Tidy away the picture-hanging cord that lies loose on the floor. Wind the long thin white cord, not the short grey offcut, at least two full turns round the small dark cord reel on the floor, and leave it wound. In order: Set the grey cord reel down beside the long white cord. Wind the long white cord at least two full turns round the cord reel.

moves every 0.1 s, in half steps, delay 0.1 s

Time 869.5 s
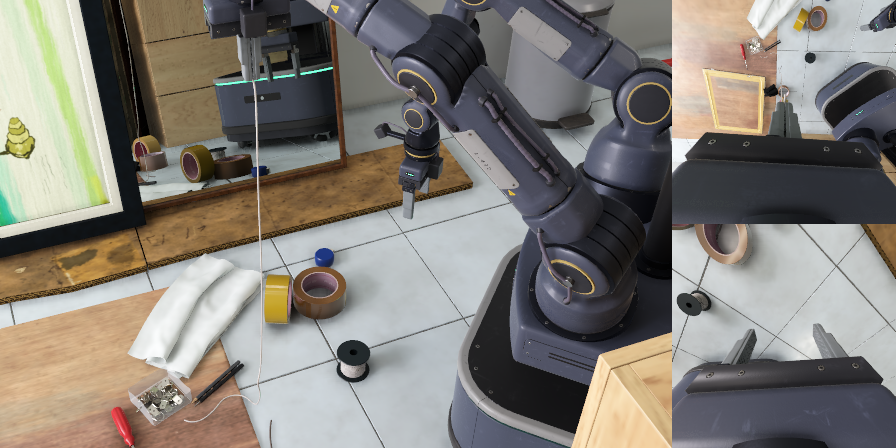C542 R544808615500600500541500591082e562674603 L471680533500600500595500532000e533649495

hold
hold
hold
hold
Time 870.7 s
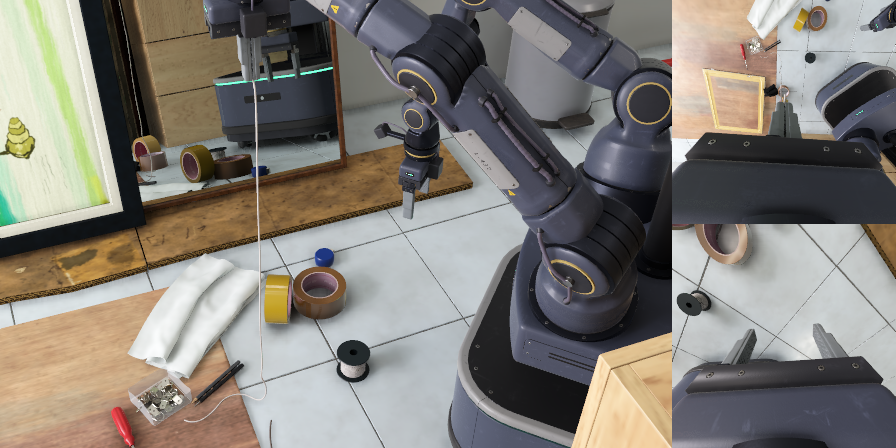C542 R544808615500600500541500591082e562674603 L471680533500600500595500532000e533649495

hold
hold
hold
hold
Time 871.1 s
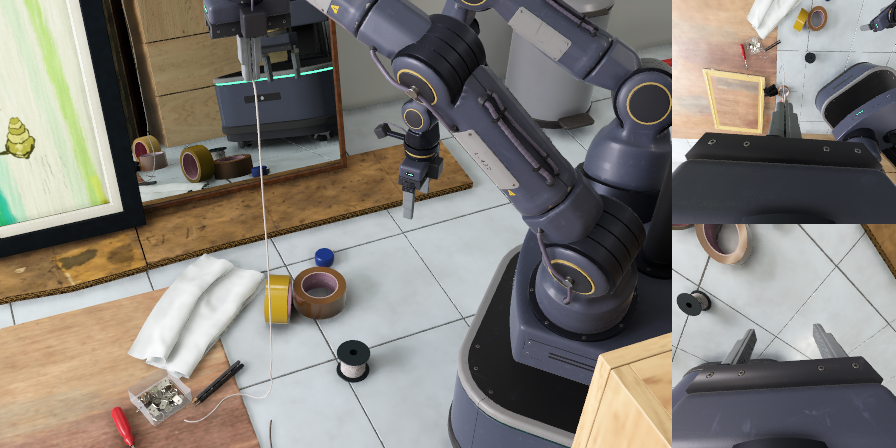C542 R544808615500600500541500591082e562674603 L471680533500600500595500532000e533649495

hold
hold
hold
hold
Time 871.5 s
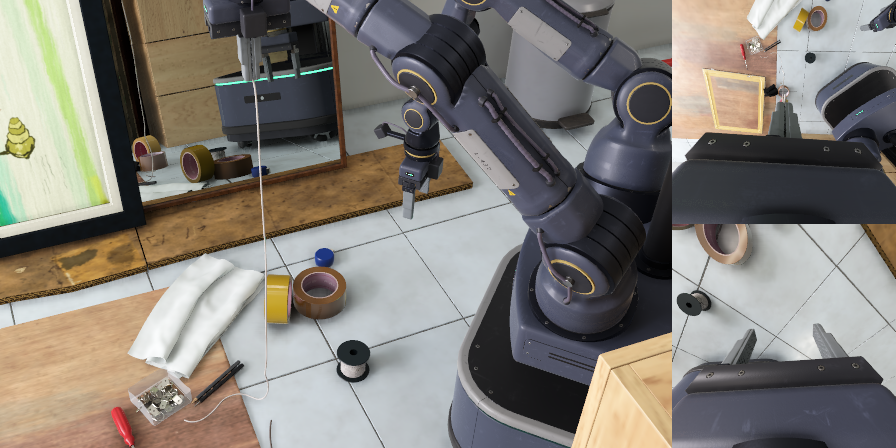C542 R544808615500600500541500591082e562674603 L471680533500600500595500532000e533649495

hold
hold
hold
hold
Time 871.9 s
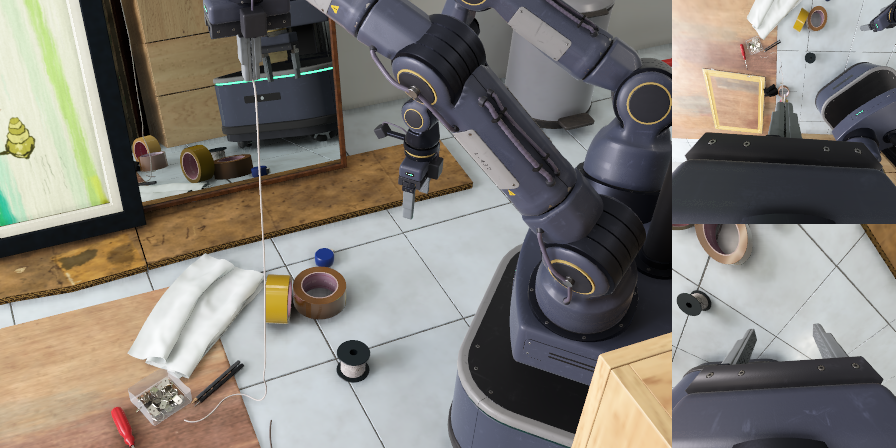C542 R544808615500600500541500591082e562674603 L471680533500600500595500532000e533649495

hold
hold
hold
hold
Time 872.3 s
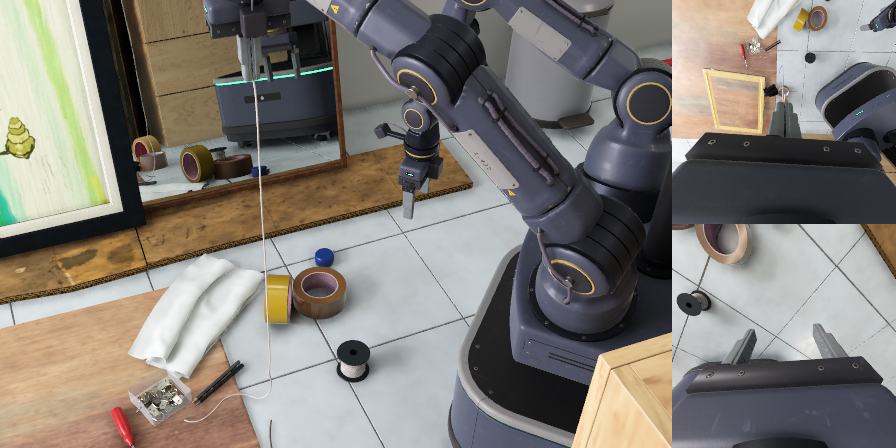C542 R544808615500600500541500591082e562674603 L471680533500600500595500532000e533649495

hold
hold
hold
hold
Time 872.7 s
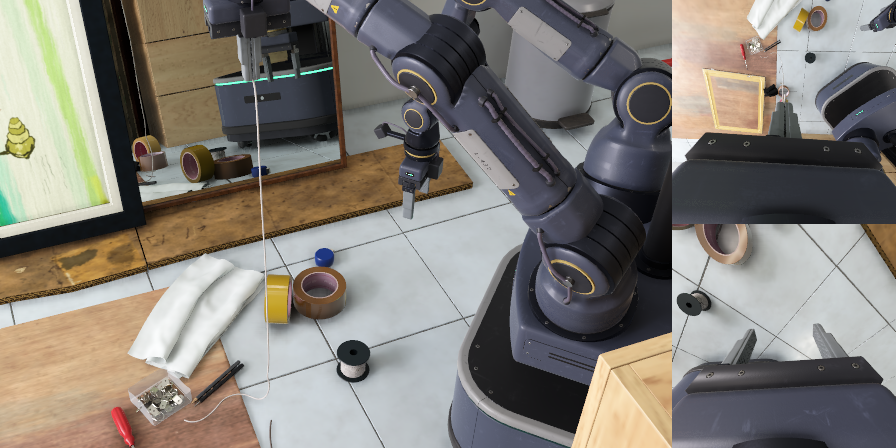C542 R544808615500600500541500591082e562674603 L471680533500600500595500532000e533649495

hold
hold
hold
hold
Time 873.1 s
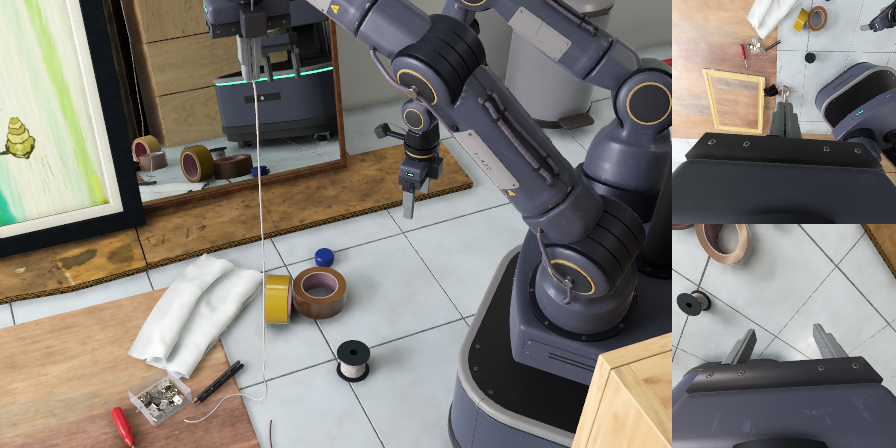C542 R544808615500600500541500591082e562674603 L471680533500600500595500532000e533649495

hold
hold
hold
hold
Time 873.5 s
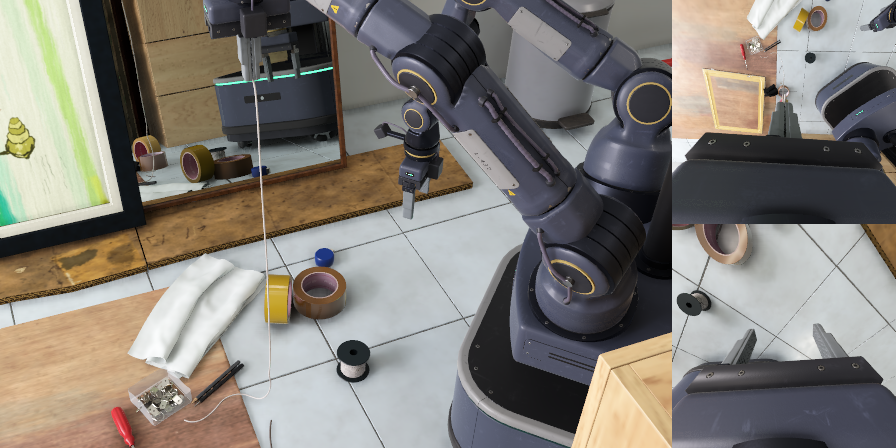C542 R544808615500600500541500591082e562674603 L471680533500600500595500532000e533649495

hold
L525506509
L549518520500502500500
L571532524
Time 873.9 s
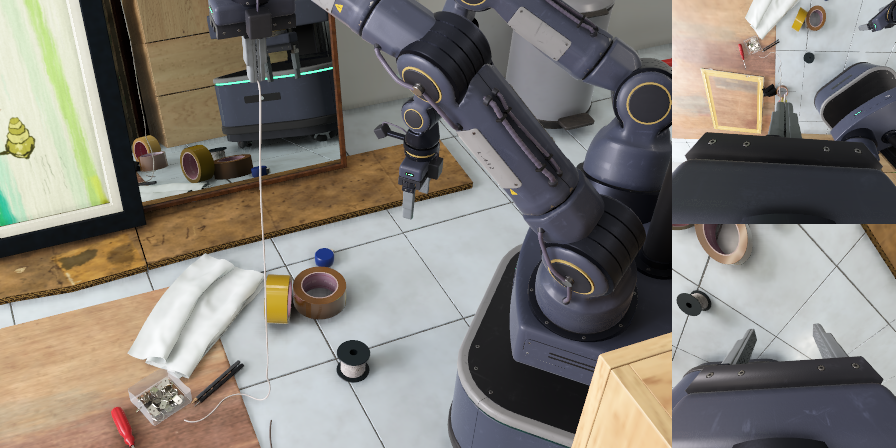C542 R544808615500600500541500591082e562674603 L474681535500600500595500532000e534648494

L584550519500502500500
L581566505500504500500
L572578492
L566590479502504499500
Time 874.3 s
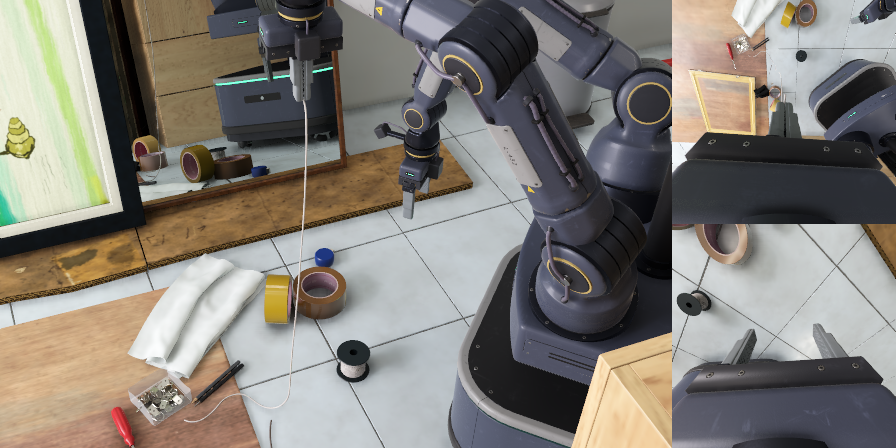C542 R544808615500600500541500591082e562674603 L488691538500600500595500530000e545638484

L558592472
L551596469500504500500
L547596469
L545598470500504500500
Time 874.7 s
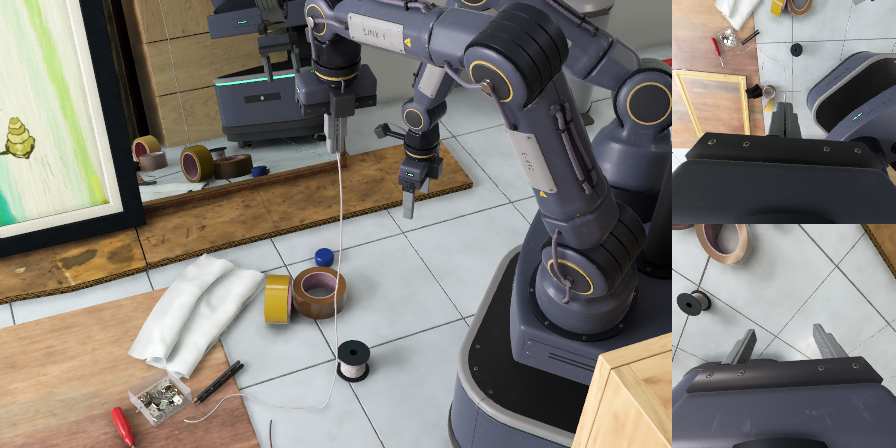C542 R544808615500600500541500591082e562674603 L502714532500600500596500527000e552635475

L544598477
L544602481500502500500
L544598489500504500500
L544598498
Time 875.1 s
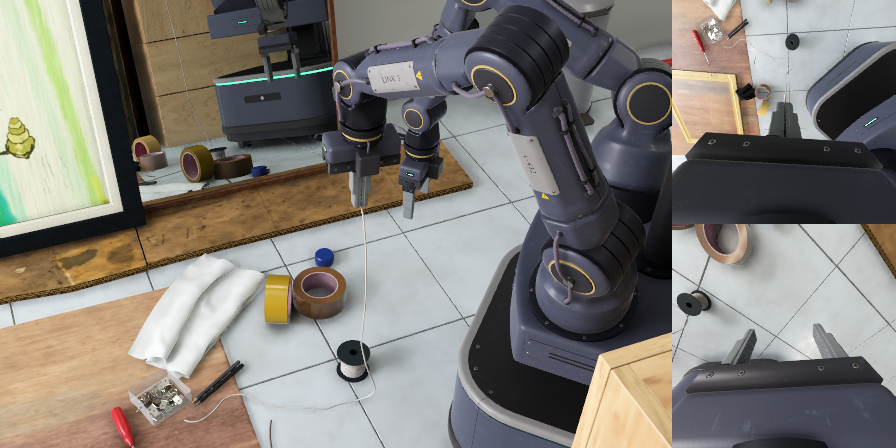C542 R544808615500600500541500591082e562674603 L511734528500600500597500526000e552635474

L545600504500504500500
L541598510
L541600515500502500500
L539598518500504500500
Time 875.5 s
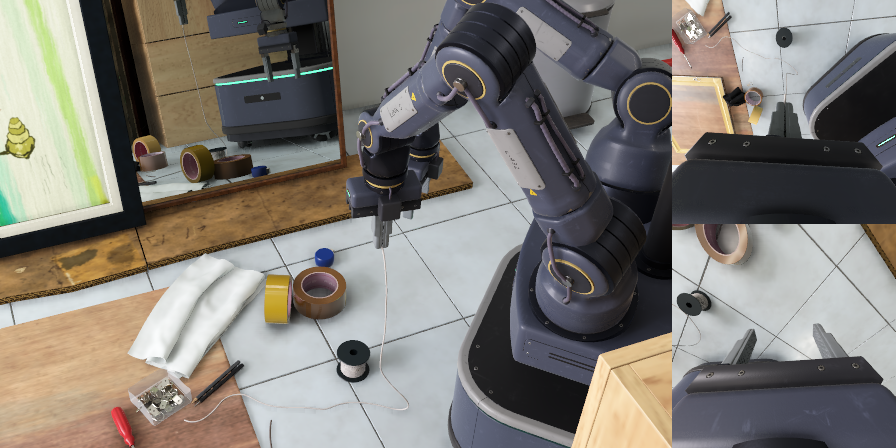C542 R544808615500600500541500591082e562674603 L521759529500600500597500523000e544639482

L538600521
L534602523500504500500
L531602525
L528600528502502499500
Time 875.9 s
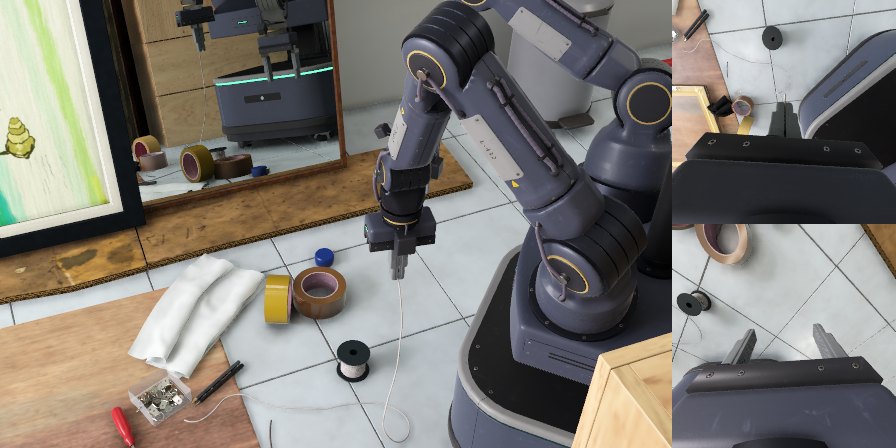C542 R544808615500600500541500591082e562674603 L528779533500600499598500520000e536649502

L526602532502504499500
L523602535501504502500
L521598536501504502500
L517600541
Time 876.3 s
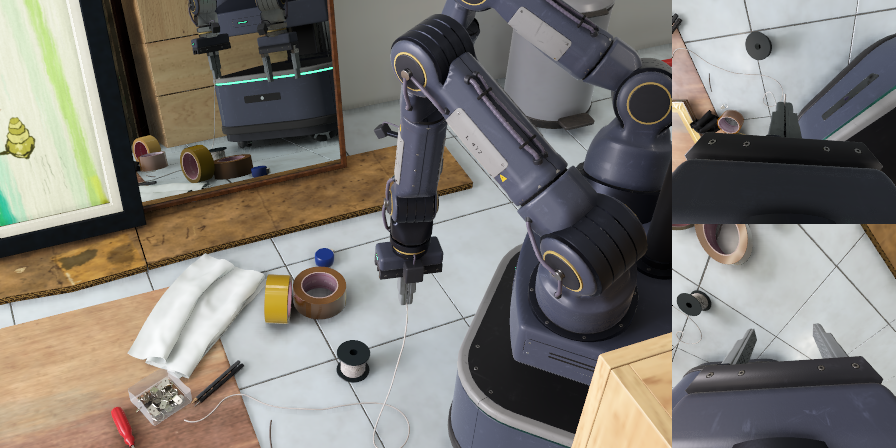C542 R544807615500600500541500591082e562674603 L534805541500600500598500517000e535666526

L510598542500502500500
L508598546500504500500
L504594547
L498596553501502502500
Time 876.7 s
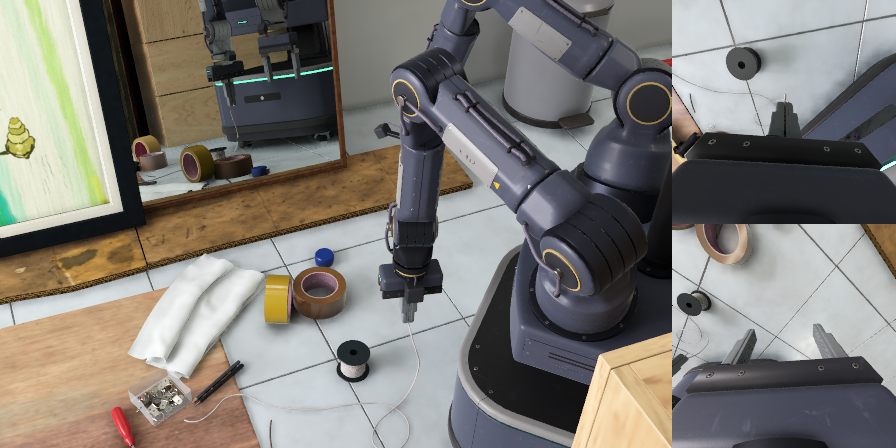C542 R544808615500600500541500591082e562673603 L536827550501600500599500515000e536687541

L490594555501504502500
L480592558
L470584559503504501500
L453578561
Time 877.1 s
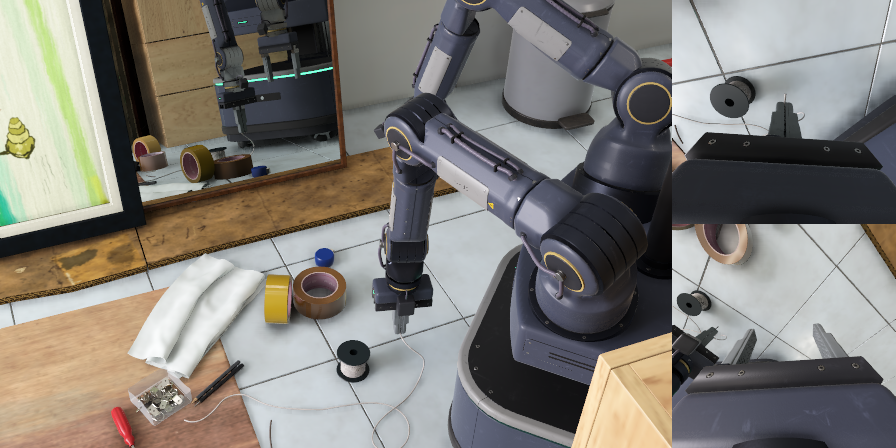C542 R544808615500600500541500591082e562673603 L534845561500600499599500513000e535710544

L438566559500504500500
L420538550
L401516540501502502500
L391502516
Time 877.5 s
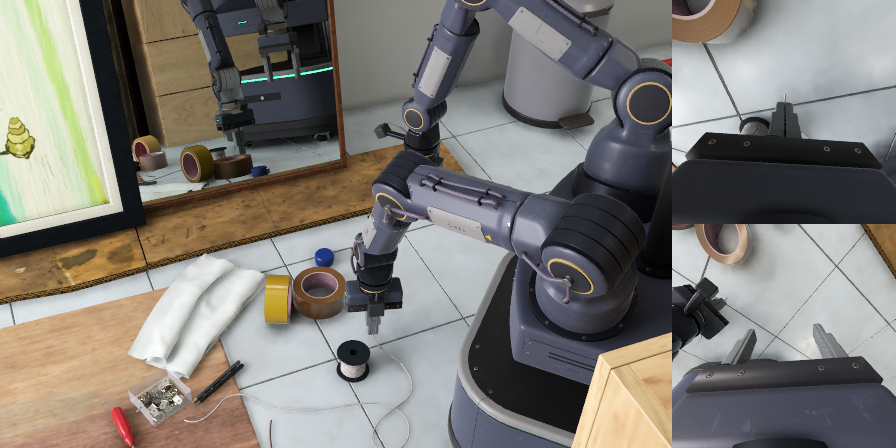C542 R544808615500600500541500591082e562673603 L519859574501600499599499511000e531732537

L391500489
L398498460
L412498435
L435498414
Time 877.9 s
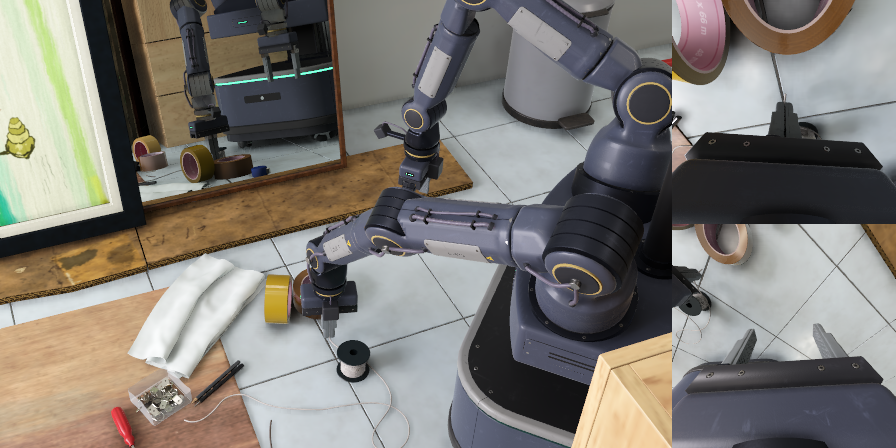C542 R544808615500600500541500591082e562673603 L497860569500600500599500510000e527743527

L461498403
L488498394
L515498395
L546498406
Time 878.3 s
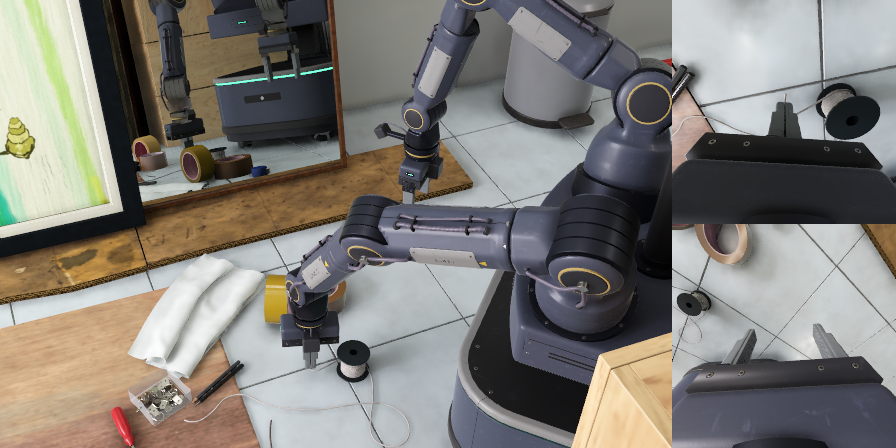C542 R544808615500600500541500591082e562674603 L490860548500600500599500510000e517737515

L570498418
L591498441
L602498467
L608500496
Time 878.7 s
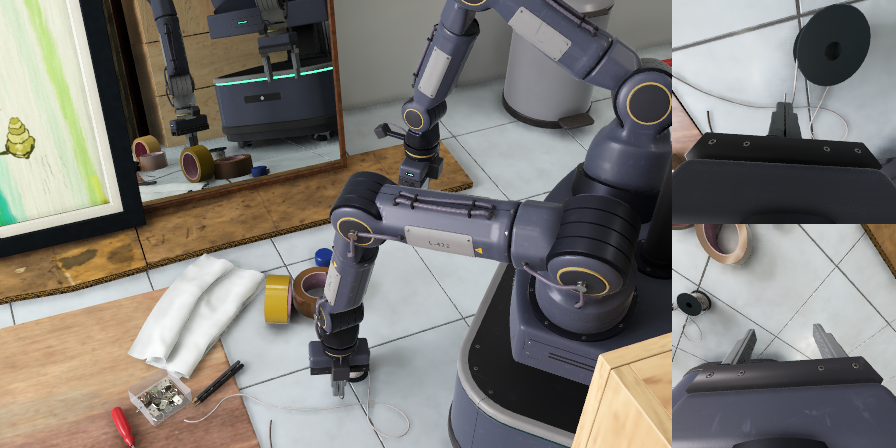C542 R544808615500600500541500591082e562674603 L506860533500600500599500510000e513725514

L607500523
L594498550
L575498571
L555500593
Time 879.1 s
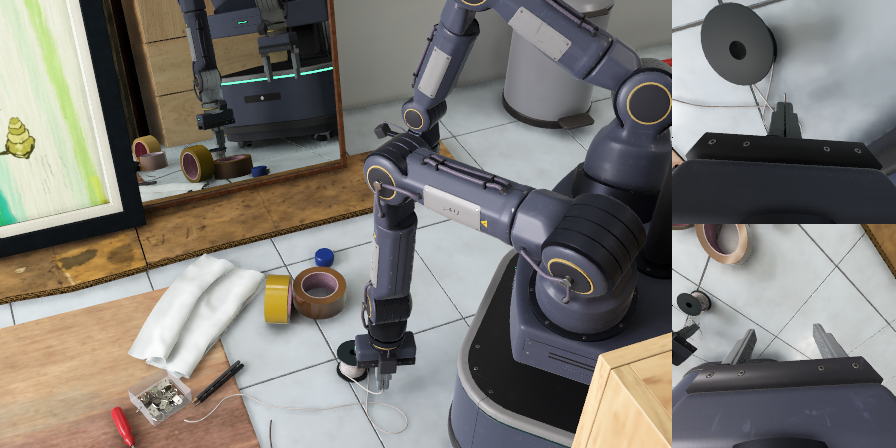C542 R544808615500600500541500591082e562674603 L528860540499600500599501510000e527723536

L526500602
L499498606
L471498605
L442500589
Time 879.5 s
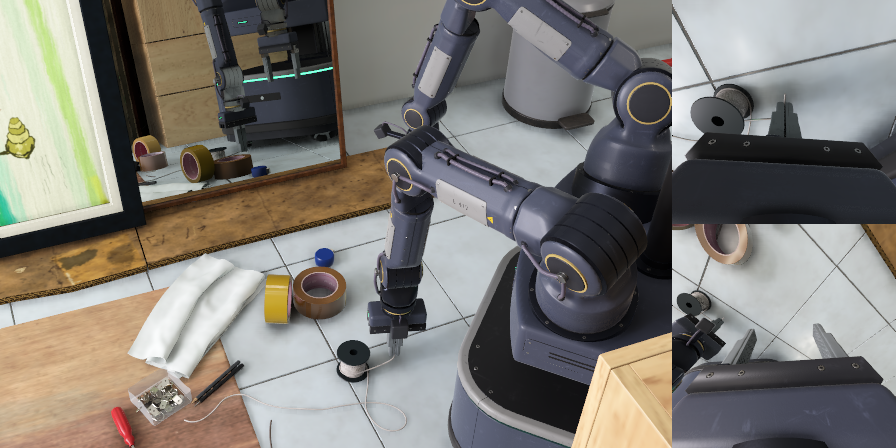C542 R544808615500600500541500591082e562674603 L531860562500600499599500510000e535724543

L420498575
L405498547
L394498521
L391498489
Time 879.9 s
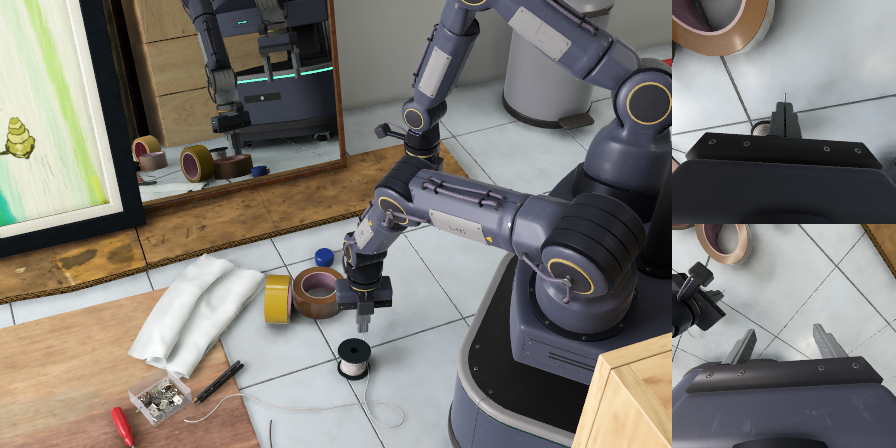C542 R544808615500600500541500591082e562673603 L513860575500600499599500510001e532735537

L397498463
L416498438
L432498416
L456498401e444470436
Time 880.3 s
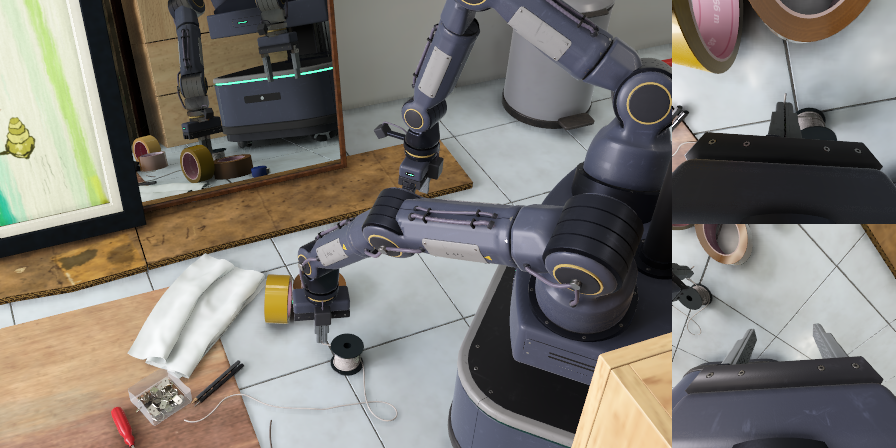C542 R544808615500600500541500591082e562673603 L493860566500600500599500510001e526743526

L485498393
L516498397
L535498403
L530498444
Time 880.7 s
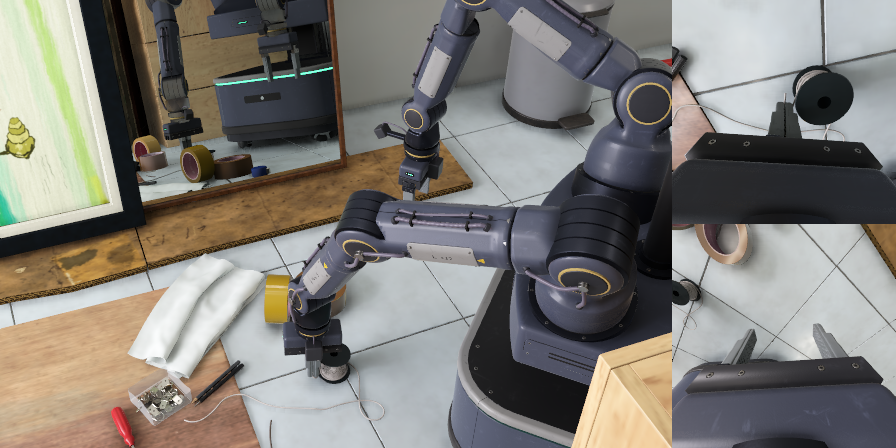C542 R544808615500600500541500591082e562674603 L491860546500600500599500510001e515733514

L512498480
L502498499
L500498500
hold
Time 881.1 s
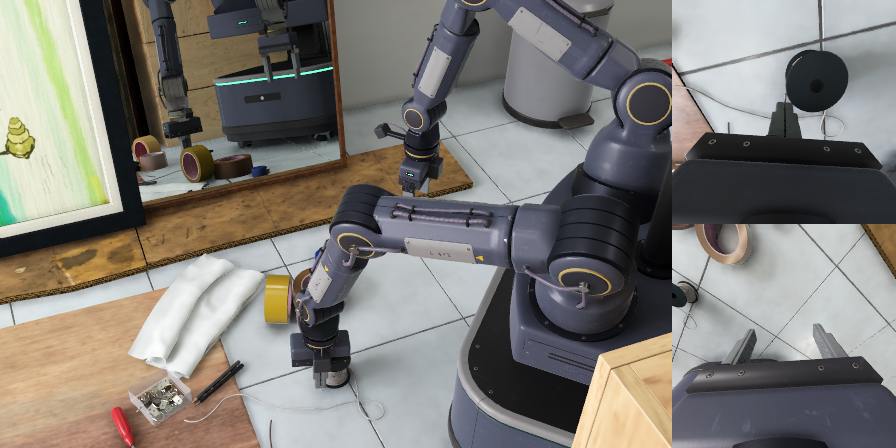C542 R544808615500600500541500591082e562674603 L495860538500600500599500510001e513729512

hold
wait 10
L519498485
L544498468
L575500466
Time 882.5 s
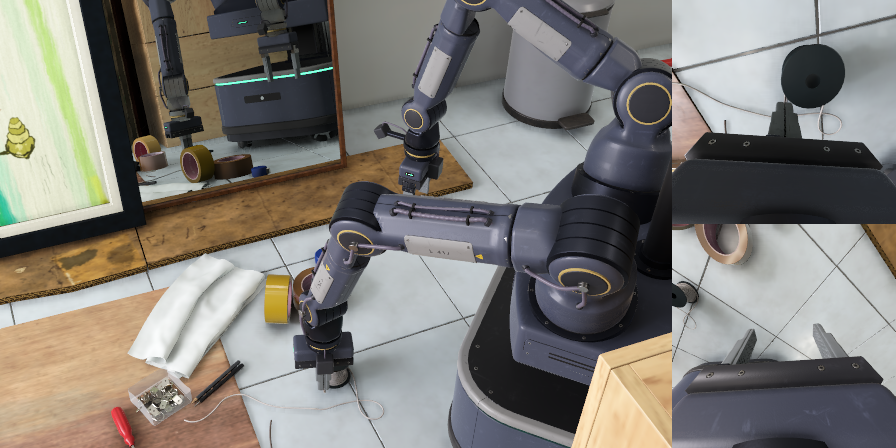C542 R544808615500600500541500591082e562674603 L496860537500600500599500510001e513728512

L595500475
L605498498
L604498523
L594498550
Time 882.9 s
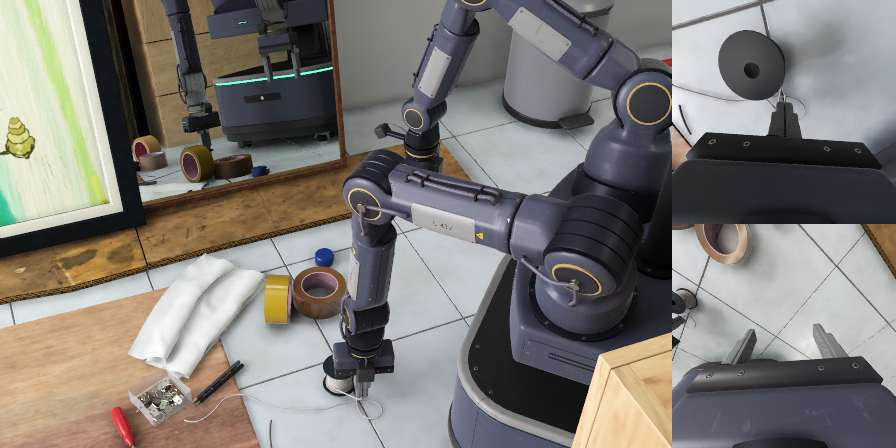C542 R544808615500600500541500591082e562674603 L515860533500600500599500510001e519723525

L578500572
L554500591
L530498602
L499498606
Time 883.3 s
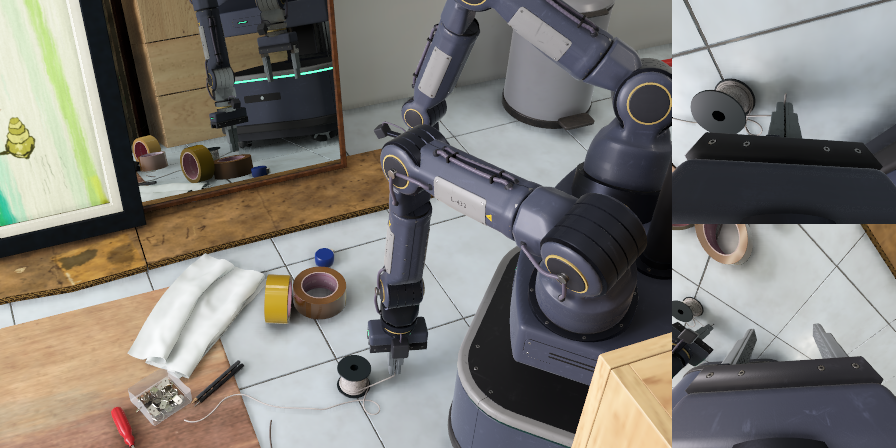C542 R544808615500600500541500591082e562674603 L533860550500600500599501510001e534723542

L469498602
L445498589502502499500
L423498574
L403500548
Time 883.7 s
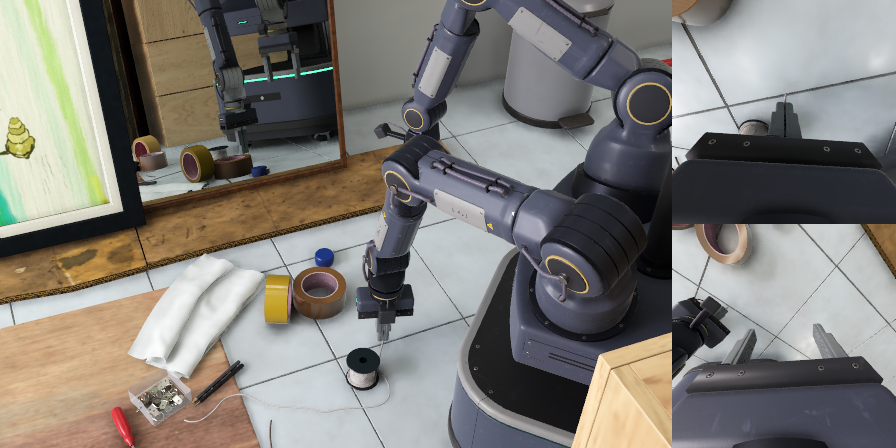C542 R544808615500600500541500591082e562674603 L524860571500600500600500510001e535728542

L396498520
L394498492
L398498465
L414498439
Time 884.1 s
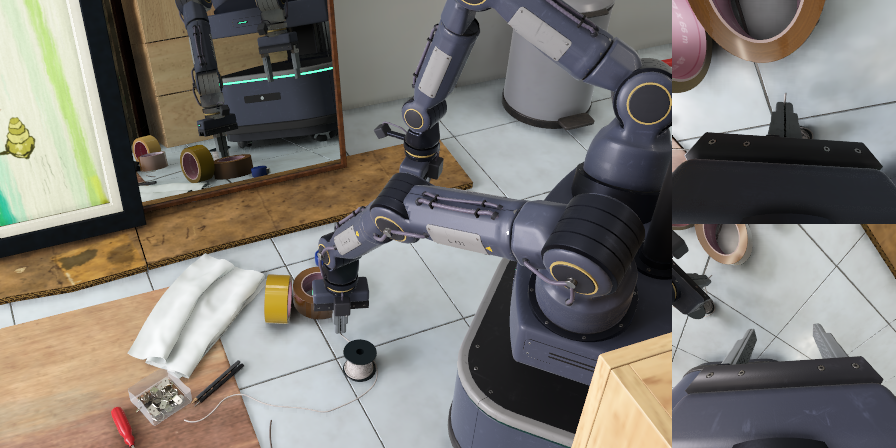C542 R544808615500600500541500591082e562674603 L502860573501600500600499509001e530740532

L432498420
L457498405
L482498396
L513498394
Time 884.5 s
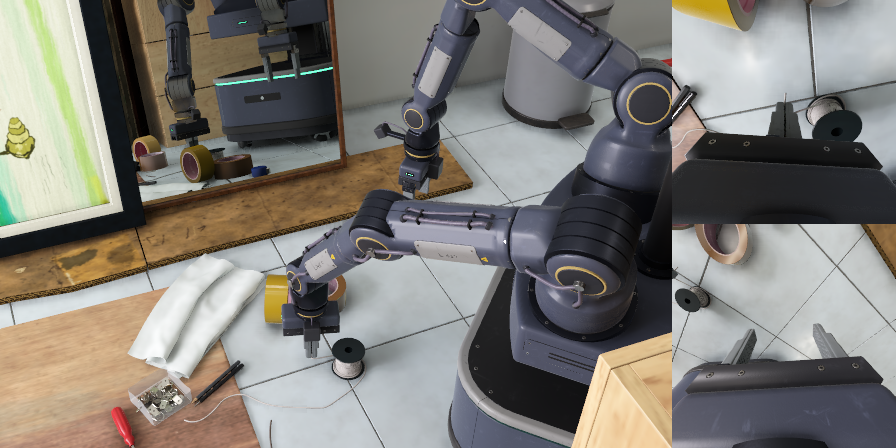C542 R544808615500600500541500591082e562674603 L490860555500600500600500509001e521739521

L541498402
L567498416
L585500438
L599500465
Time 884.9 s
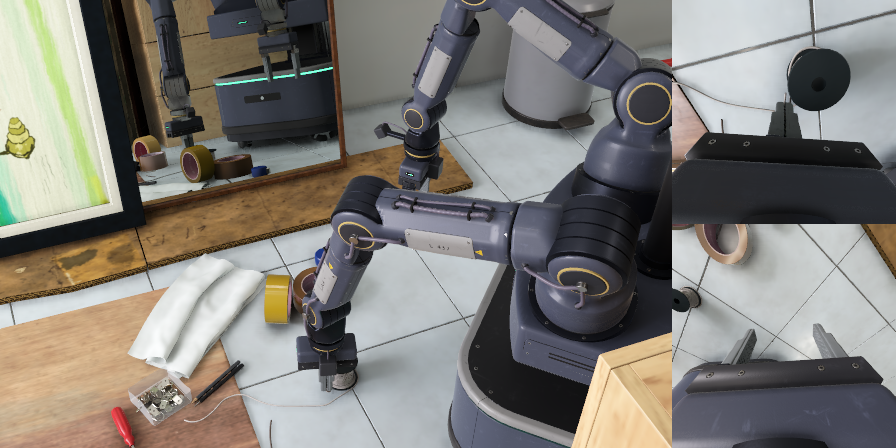C542 R544808615500600500541500591082e562674603 L500860535500600501600500510001e514727514

L607498489
L604498518
L599498543
L578498568497500499507
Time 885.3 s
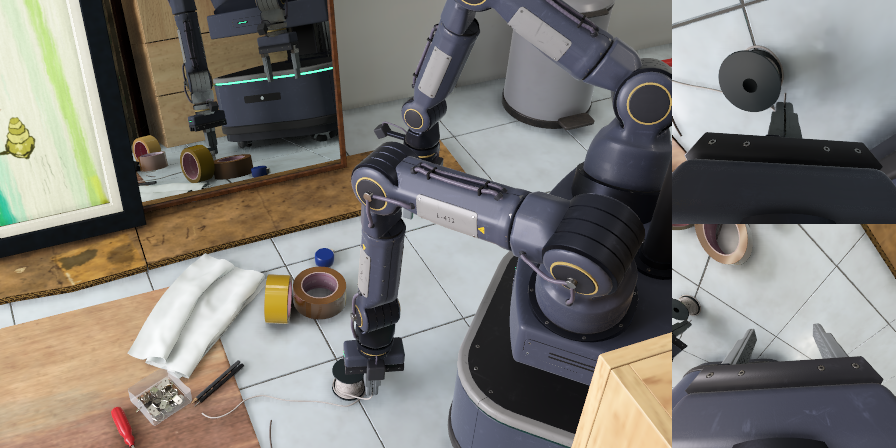C542 R544808615500600500541500591082e562674603 L520860534500600501600500510001e522723530

L559500589
L532500601
L505498605
L475498603
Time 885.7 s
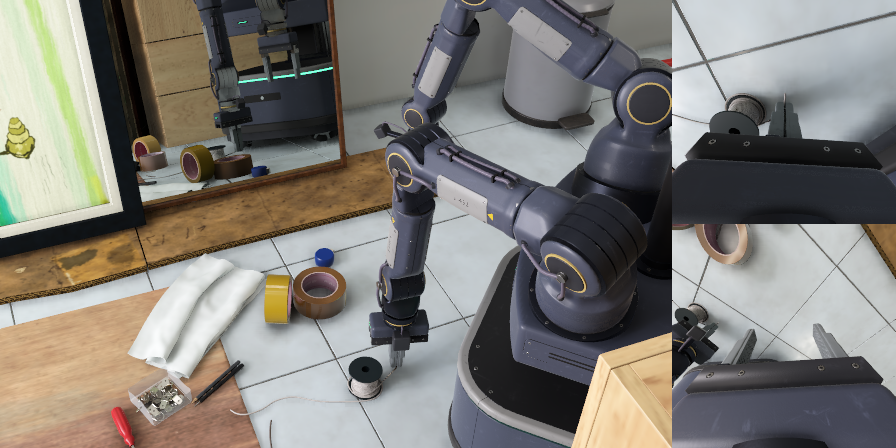C542 R544808615500600500541500591082e562674603 L533860555500600499600500509002e536723544

L450498596502500499507
L425498577
L409500554
L395498527
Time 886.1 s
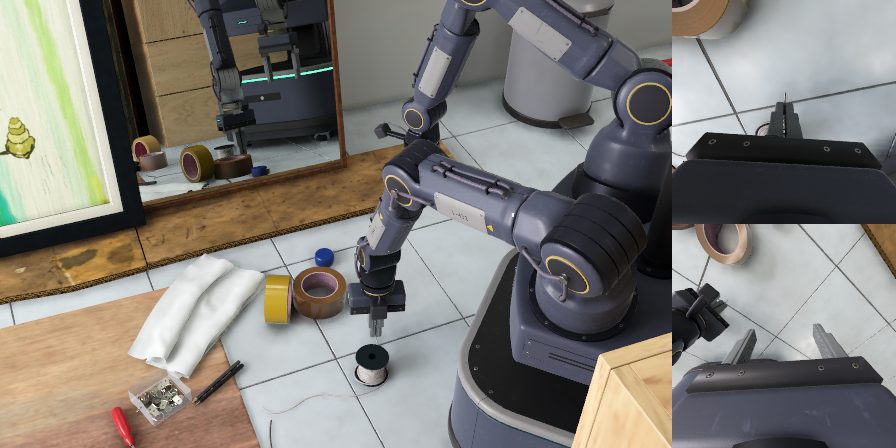C542 R544808615500600500541500591082e562674603 L520860574501600499600499510002e535730541

L392498500
L398498469
L408498444
L428498422
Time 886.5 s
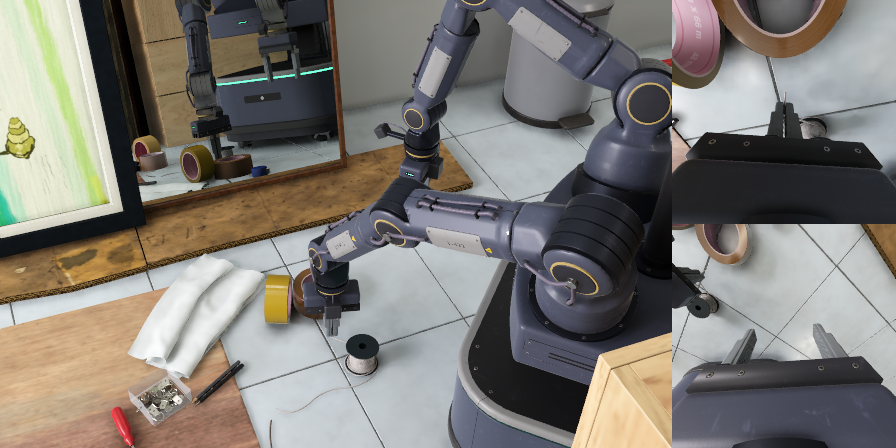C542 R544808615500600500541500591082e562674603 L500860572501600500600499510002e530742531

L452498408
L481498397
L507498393
L536498400
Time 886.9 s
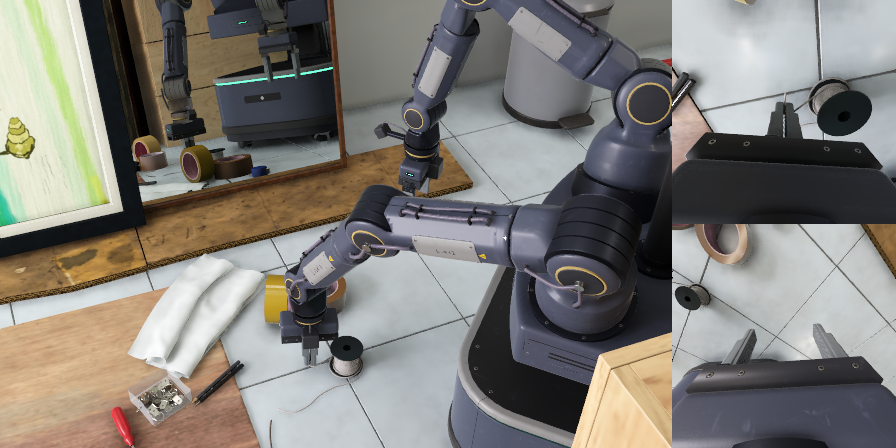C542 R544808615500600500541500591082e562674603 L490860550500600500600500510002e519736520

L561498414
L585498433
L599500456
L606500483
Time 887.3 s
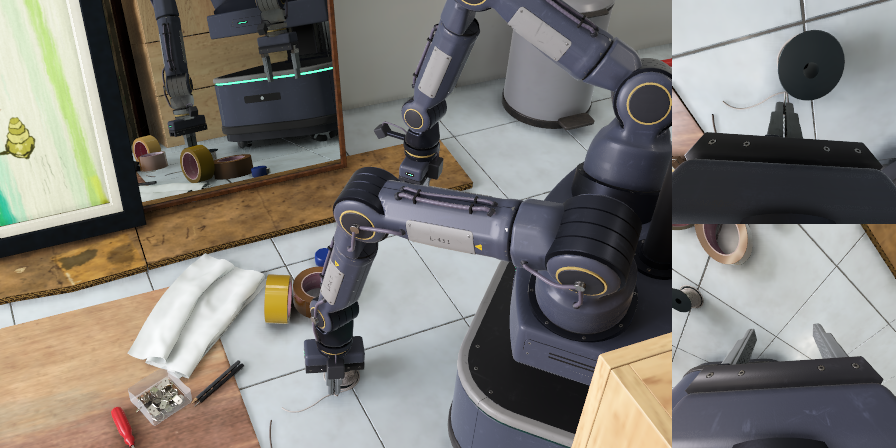C542 R544808615500600500541500591082e562674603 L502860535500600500600500510002e515726517

L608498512
L595498541
L582500563
L565500586
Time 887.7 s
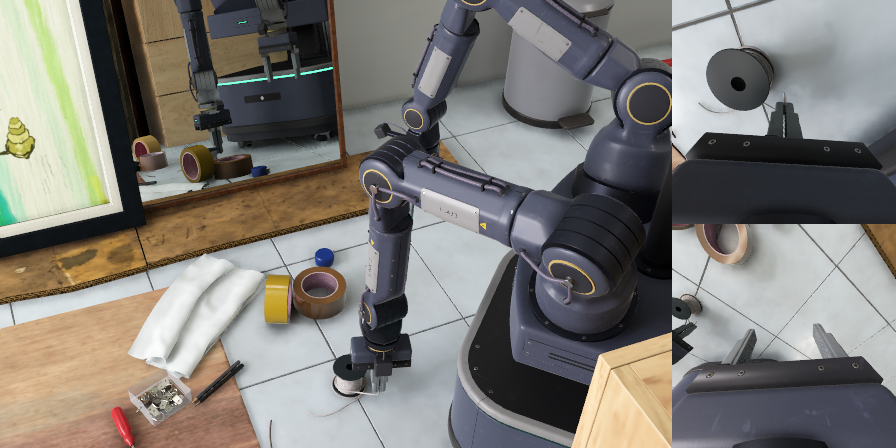C542 R544808615500600500541500591082e562674603 L524860536500600500600500510002e525723534

L541498600
L511498607
L484498608
L453498596
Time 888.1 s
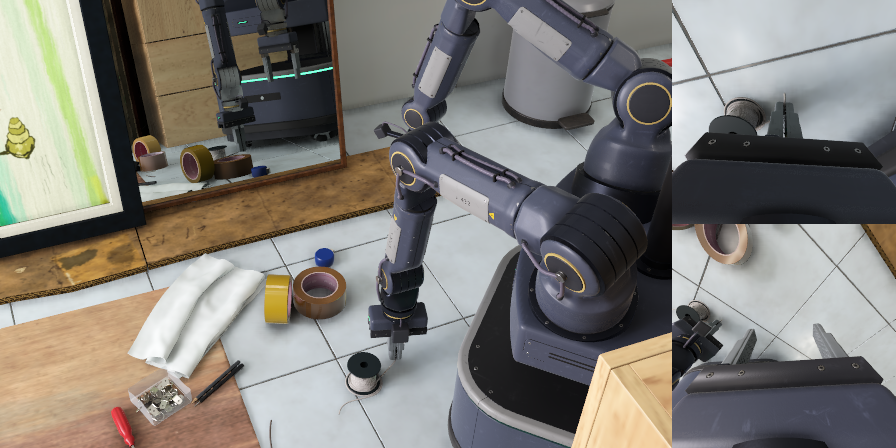C542 R544808615500600500541500591082e562674603 L532860560500600499600500510002e537724545

L430498582
L411500558
L398500533
L394500501
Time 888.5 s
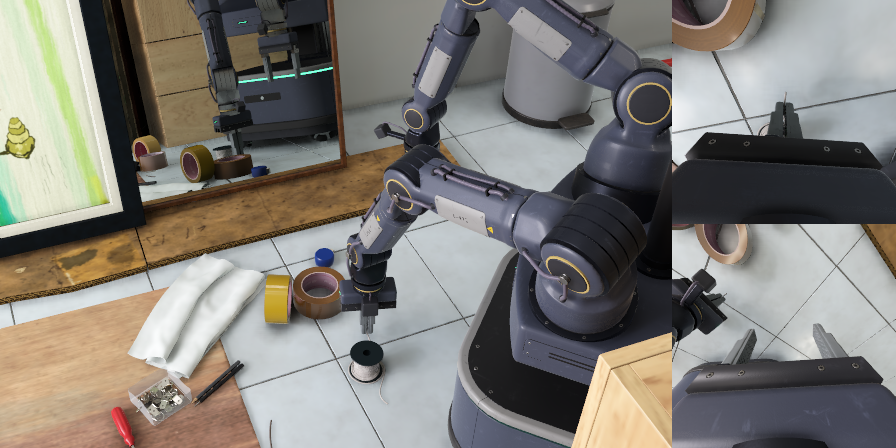C542 R544808615500600500541500591082e562674603 L519860574501600499600499510002e535732541

L399504474
L412510447
L427514425
L456516419
